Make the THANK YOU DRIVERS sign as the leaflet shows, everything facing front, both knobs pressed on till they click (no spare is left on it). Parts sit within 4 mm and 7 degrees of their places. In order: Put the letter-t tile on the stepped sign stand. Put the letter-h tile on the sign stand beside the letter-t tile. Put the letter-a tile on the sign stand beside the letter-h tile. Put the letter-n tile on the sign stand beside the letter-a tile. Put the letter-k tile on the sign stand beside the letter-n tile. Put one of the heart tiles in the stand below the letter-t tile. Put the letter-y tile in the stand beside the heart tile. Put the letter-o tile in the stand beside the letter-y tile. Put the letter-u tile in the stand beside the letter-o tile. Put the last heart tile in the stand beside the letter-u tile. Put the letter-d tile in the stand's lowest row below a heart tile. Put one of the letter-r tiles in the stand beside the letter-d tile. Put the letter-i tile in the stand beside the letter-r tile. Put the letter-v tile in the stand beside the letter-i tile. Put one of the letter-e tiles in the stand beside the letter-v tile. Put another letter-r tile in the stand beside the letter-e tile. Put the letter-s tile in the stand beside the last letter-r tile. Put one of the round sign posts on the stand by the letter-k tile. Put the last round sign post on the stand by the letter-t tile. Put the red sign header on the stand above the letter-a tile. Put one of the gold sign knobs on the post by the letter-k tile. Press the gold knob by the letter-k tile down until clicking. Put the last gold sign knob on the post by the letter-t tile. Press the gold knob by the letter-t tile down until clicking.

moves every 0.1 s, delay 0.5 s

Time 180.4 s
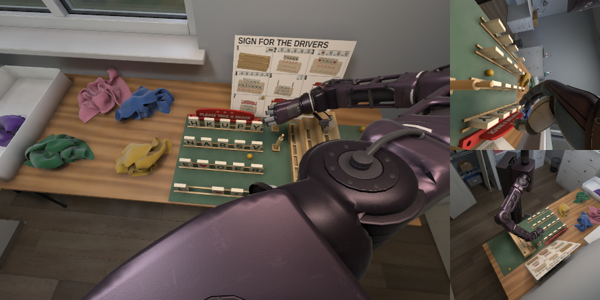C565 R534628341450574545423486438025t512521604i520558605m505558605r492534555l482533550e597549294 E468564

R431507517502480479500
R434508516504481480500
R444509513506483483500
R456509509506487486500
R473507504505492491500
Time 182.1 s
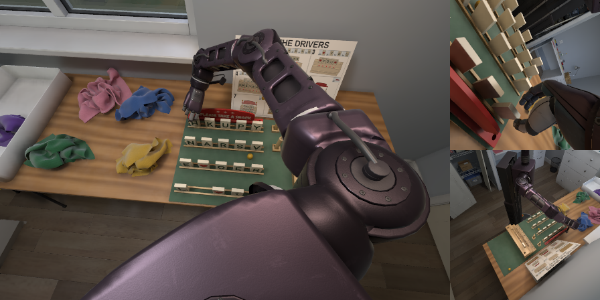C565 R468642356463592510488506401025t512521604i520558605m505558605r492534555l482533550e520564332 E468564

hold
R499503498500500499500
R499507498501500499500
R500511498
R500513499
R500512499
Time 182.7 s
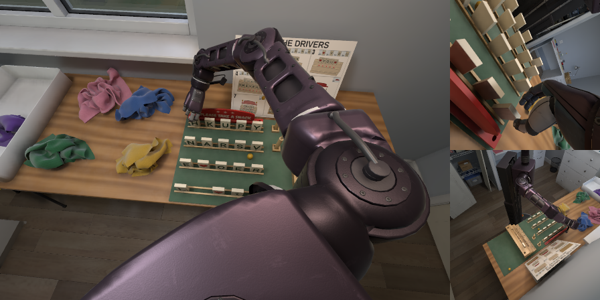C565 R469642355463592510488506401025t512521604i520558605m505558605r492534555l482533550e521563332 E468564

R500508498
R499504499
R499501499
hold
hold
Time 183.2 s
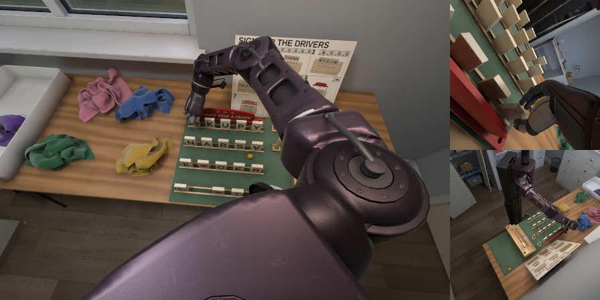C565 R469646355464593511488507401025t512521604i520558605m505558605r492534555l482533550e519567331 E468564

Rt500503500i499498500m499498500
Rt501506500i499496499m499496499
Ri499496499
Rt501506499i499496499m499496498
Rt501507499i500496499m499496498
Rt501507499i500496499m499496498
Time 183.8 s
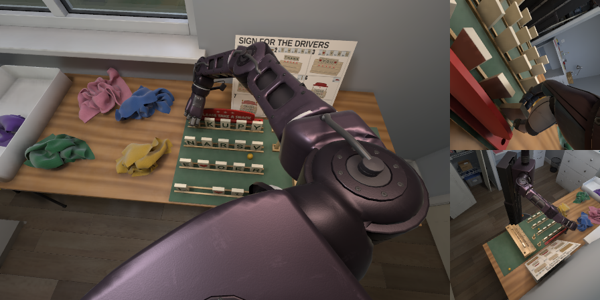C565 R469648355464593511488507401025t512521604i520558605m505558605r492534555l482533550e517569330 E468564

Ri500496499m500496498
Rt500507498m500496498
Rt500508498i499496499
Rt499508498m500496498
Rt499508498
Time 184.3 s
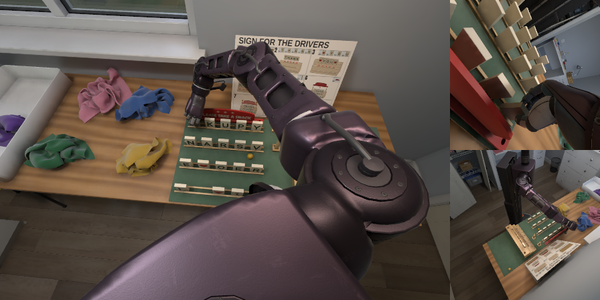C565 R469648355464593511488507401011t513529604i519552604m504552603r492534555l482533550e517569330 E468564

hold
R500498498t500509497
R500495498
R500490499
R500481499
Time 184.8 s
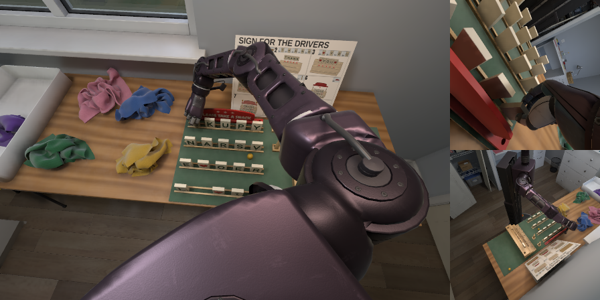C565 R469648355464593511488507401009t513530604i518551604m503551603r492534555l482533550e517569330 E468564

R501472499
R504464496499501500500
R511461493498503500500
R523465487496506502500
R535473480493510503500
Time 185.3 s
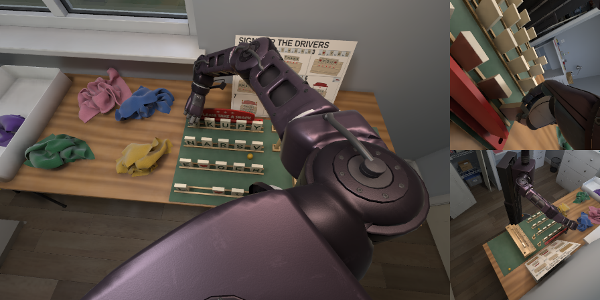C565 R469646355464593511488507401008t513531604i518551604m503551602r492534555l482533550e518567331 E468564

R549483473491514505500
R558490467490517506500e584501479
R562493465490519507500
R563493465490519508500
R563494464491518509500
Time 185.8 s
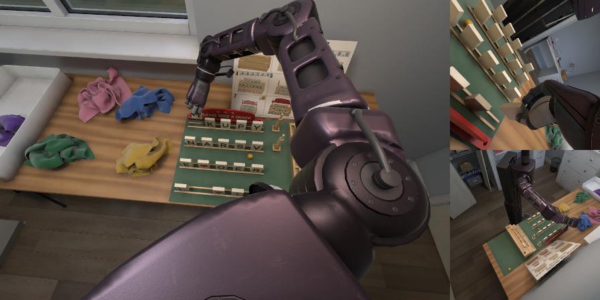C565 R476628352463592510481503402008t513531604i518551604m503551602r492534555l482533550e533552334 E468564

R563495465492518509500
R564495467494520507500
R564494471497522504500
R565493477501526497500
R565492484503529490500
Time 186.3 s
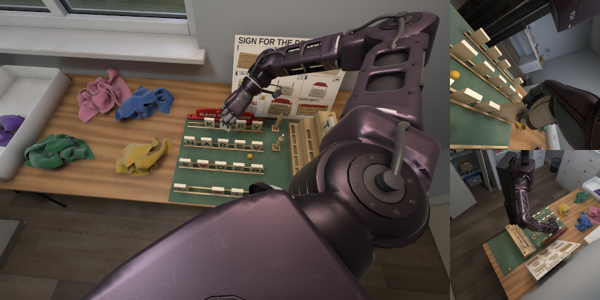C565 R505623335454588508452483414008t513531604i518551604m503551602r492534555l482533550e573550321 E468564

R565491492504532483500
R564491497504534479500e508469439
R562492500502534477500e500463458
R559493501501533477500e495459475
R549497502499527481500e493462493
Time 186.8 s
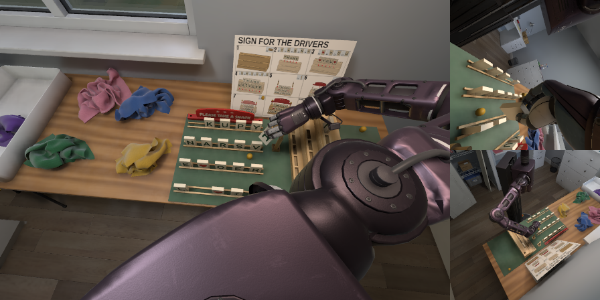C565 R539619321456586525422478441008t513531604i518551604m503551602r492534555l482533550e602550283 E468564

R537500502499520486500
R522504502499513491500
R511504501499507495500
hold
R499501500500500499500
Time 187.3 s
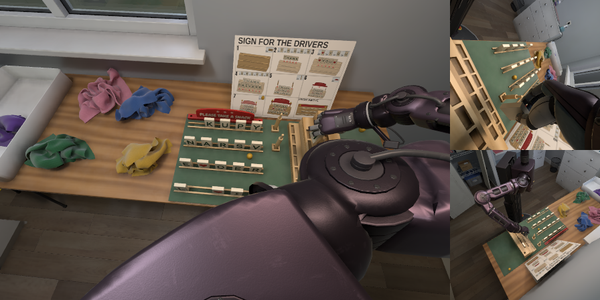C565 R575616320512591539401514497008t513531604i518551604m503551602r492534555l482533550e606533256 E468564

hold
hold
hold
hold
hold
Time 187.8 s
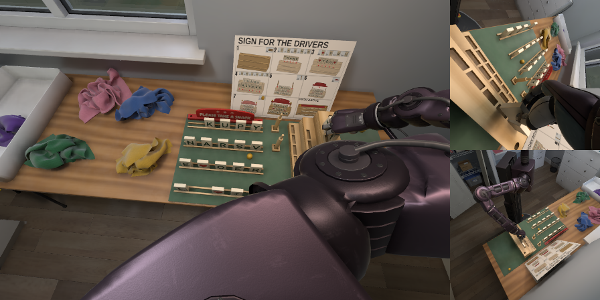C565 R584617320528590534404525513008t513531604i518551604m503551602r492534555l482533550e603524258 E468564

R497500501
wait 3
R500505502502500499500
R501510503503499498500
R501509502
R500505501
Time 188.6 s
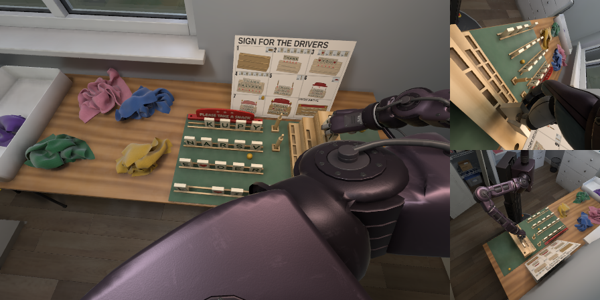C565 R584617320528590534404526512008t513531604i518551604m503551602r492534555l482533550e603524259 E468564

R497502500
R496501499
R497501499500500501500
R500501499499500503500
R504502500498500508500
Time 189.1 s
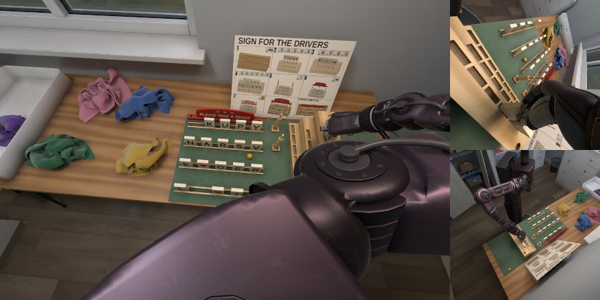C565 R585620321529588537404527512008t513531604i518551604m503551602r492534555l482533550e604526260 E468564

R506503502497500511500
R506505503497500512500
R504506503497500510500
R501504502
hold
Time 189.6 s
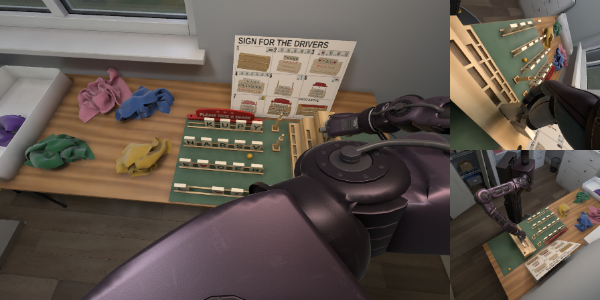C565 R584621320528589536404525512008t513531604i518551604m503551602r492534555l482533550e604527260 E468564

R499500500500500500500
hold
hold
hold
hold
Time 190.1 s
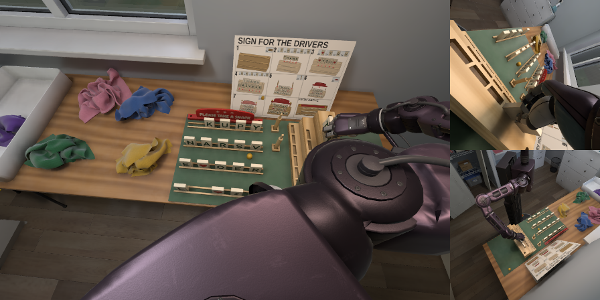C565 R587624321511594533401508511008t513531604i518551604m503551602r492534555l482533550e606539255 E468564

Rt500504498i500498499m500498499
R498499500t500501500i500499500m500499500
R498496500t500498500i500502500m500502500
R498491500t500496500i500505500m500504500
R494486501500498501500t500496500i500505500m500505500e500498496
R487483502499494501500t500493500m500504501
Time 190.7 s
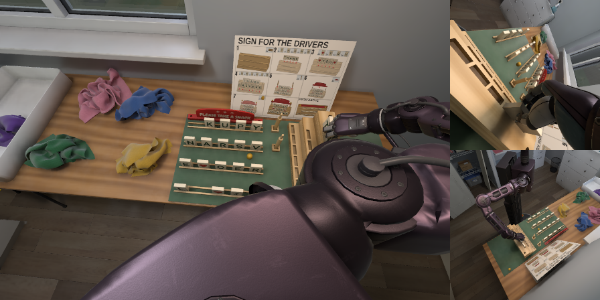C565 R587624321511594533401508511008t513531604i518552604m503551602r492534555l482533550e606540255 E468564

R474485504498487503500t500494500i501501501m501501502
R461491505497481504500t500495500i501501501m501501502
R447498507496475506500i501501501m502501501
R438504509495470507500e496515549
R433507510494467507500i501501500m501502500e491521559
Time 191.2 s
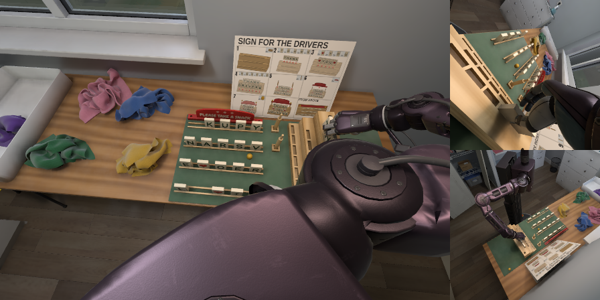C565 R585620321510594533401507509017t513526604i518556604m503556603r492534555l482533550e606539254 E468564

R432508510493467506500m500501501
R433508510493468504500
R432510509494469503500
R432513508497470502500
R432516506501472501500
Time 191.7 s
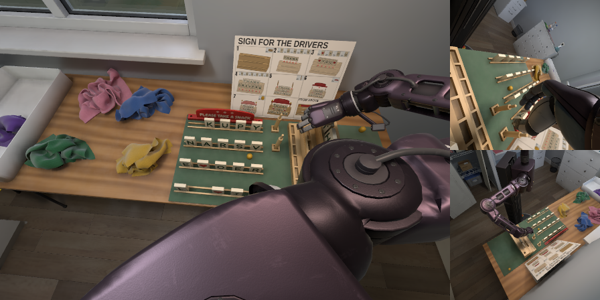C565 R560618325488596526406497466025t512521604i519558605m505557605r492534555l482533550e606540268 E468564

R434519504506474501500e449518550
R435522502509476502500
R437523501511478503500
R440524501512480503500
R448522501510483504500
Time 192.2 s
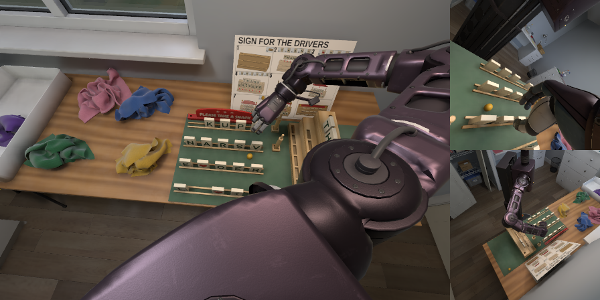C565 R524624329473596505440487421026t512520604i520558605m505558606r492534555l482533550e591551304 E468564

R460519500508488504500
R475514499505492503500
R488509499503496501500
R495504499
R499501499501500500500
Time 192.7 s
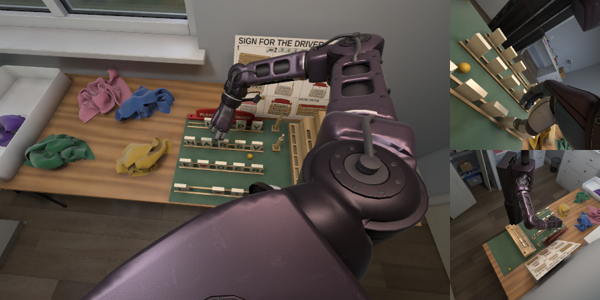C565 R492636331468594508478501402026t512520604i520558605m505558606r492534555l482533550e563561325 E468564

hold
hold
hold
hold
R500499499
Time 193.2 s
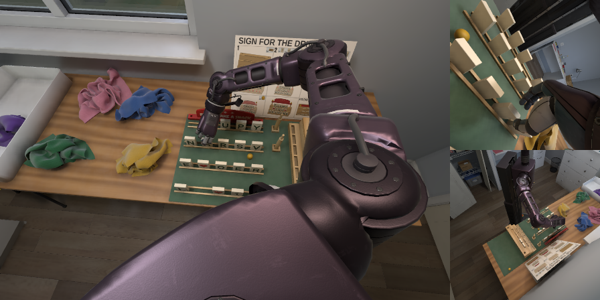C565 R482642331464593510488506401026t512520604i520558605m505558606r492534555l482533550e551566329 E468564

R501499498
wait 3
R499503499
R499507499
R500512499
R500514499
R499512498
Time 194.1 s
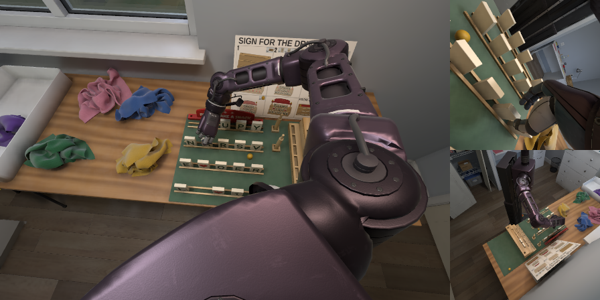C565 R482642331464593511488507401026t512520604i520558605m505558606r492534555l482533550e551566329 E468564

R499508499
R500504499
hold
hold
hold
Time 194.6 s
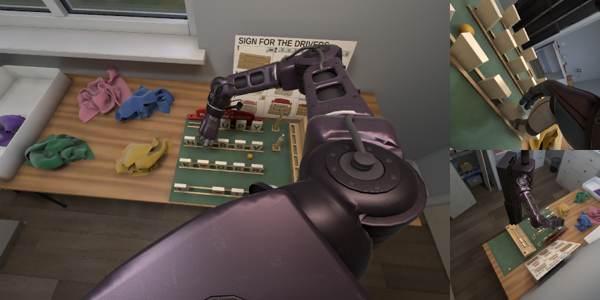C565 R482647331464593510488506401026t512520604i520558605m505558606r492534555l482533550e550569328 E468564

Rt499502501i499498500m499498500
Rt500506500i499496499m499496499
Ri499496499
Rt501508499i499496499m499496499
Rt501507499i499496499m499496499
Rt501507499i500496499m499496499
Rt501507499i500496499m500496499
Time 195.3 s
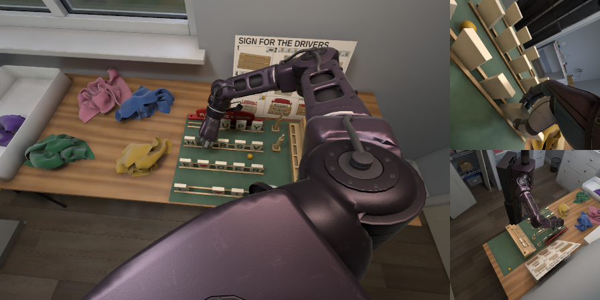C565 R482649331464593511488507401024t512521605i520558605m505557606r492534555l482533550e549570328 E468564

Rt501508498i500496499m500496498
Rt500508498
hold
Rt500508498
hold
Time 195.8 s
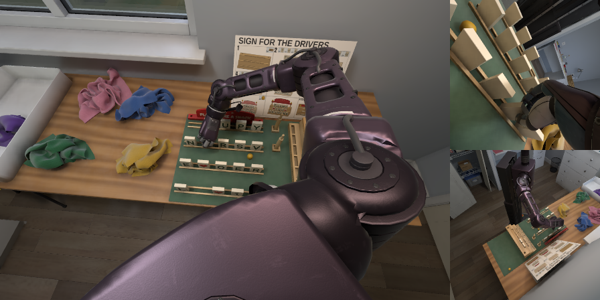C565 R482648331464593511488507401010t513530604i519552604m503552604r492534555l482533550e549570328 E468564

R499499499
R499496499
R500491499
R500481499
R501473498
R505467495498502501500
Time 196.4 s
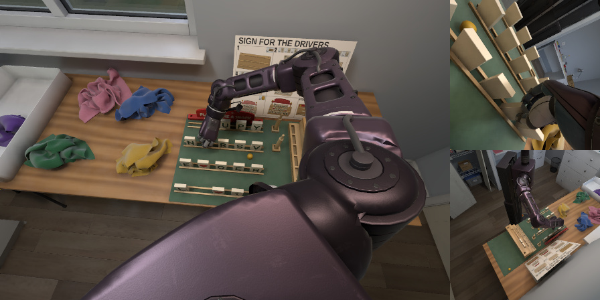C565 R482648331464593511488507401009t513531604i519552604m503552604r492534555l482533550e549570328 E468564

R511465492496505502500e525480496
R523468485493509503500
R536475477490514505500
R548484470488518508500
R556490465487521511500
